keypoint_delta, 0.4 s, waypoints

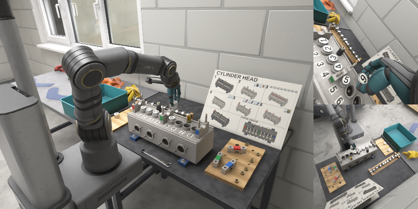R 54 418 864, -1 100 0, 45 0 89, 25, tips 13 20 104, 20 57 105, 6 57 105. Base. Camera 1433, -2 44 90, 100 5 0

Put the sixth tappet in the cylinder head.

R518556489508500511495500486t502515496i499493498m500491497 B500500500
